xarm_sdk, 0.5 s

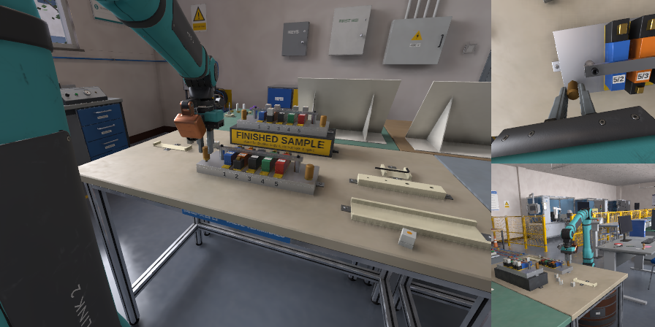R 589 177 872, 0 0 -100, 9 -100 0, 21. Base. Camera 24 -192 1107, 85 35 -39, 38 -92 1
arm.set_servo_cartesian([589.5, 177.3, 872.0, 179.7, -0.1, 5.3])
arm.set_gripper_position(159)
base.move(0.0, 0.0, 0.0)

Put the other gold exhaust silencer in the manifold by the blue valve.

arm.set_servo_cartesian([589.8, 177.6, 866.5, 179.8, -0.2, -0.5])
arm.set_gripper_position(0)
base.move(0.0, 0.1, 0.0)
